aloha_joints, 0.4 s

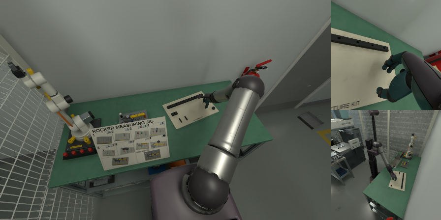R joints 42 71 15 74 15 1 -38, 629 -304 95, 0 1 -100, 95 -30 0, 45, tips 15 17 124, 24 77 125, 6 77 125, -10 40 66, -22 39 59. Torso joints 909. Base. Head -11 53. Camera 16 137 927, 59 -12 -80, -20 -98 0
[0.728, 1.239, 0.264, 1.288, 0.255, 0.025, -0.664, 0.47, 0.015, 0.017, 0.124, 0.024, 0.077, 0.125, 0.006, 0.077, 0.125, -0.010, 0.040, 0.066, -0.022, 0.039, 0.059, 0.909, 0.000, 0.000, 0.000, -0.200, 0.920]

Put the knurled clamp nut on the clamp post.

[0.819, 1.383, 0.267, 1.024, 0.214, 0.164, -0.700, 0.47, 0.015, 0.017, 0.124, 0.024, 0.077, 0.125, 0.006, 0.077, 0.125, -0.010, 0.040, 0.066, -0.022, 0.039, 0.059, 0.909, 0.000, 0.000, 0.000, -0.200, 0.919]
